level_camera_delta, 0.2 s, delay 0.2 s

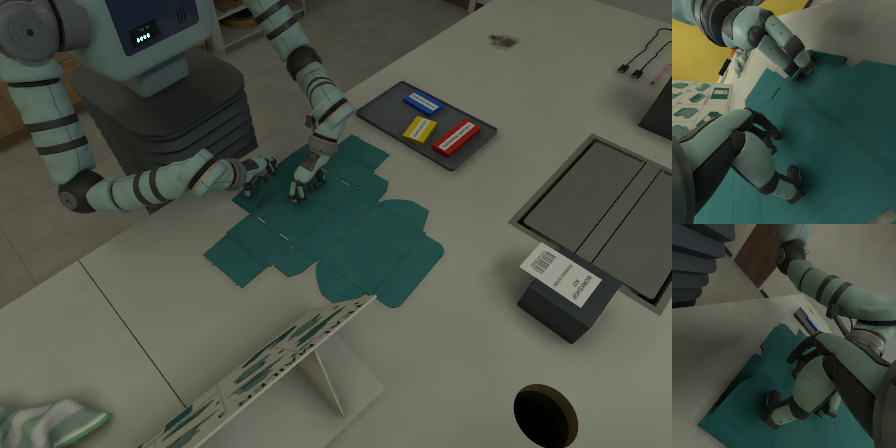R -185 698 659, 15 97 17, 64 -23 73, 28, tips 13 11 90, 13 67 91, 5 37 63. L -82 719 640, 7 100 -7, 65 1 76, 26, tips 13 -13 91, 13 -66 91, 5 -37 63. Base. Camera 1470, -2 79 61, 100 3 0

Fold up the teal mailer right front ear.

R503507501500500500501t500500500i500500500m500500500 L501514501502500499512t502506500i498487504m500500500 B500500500
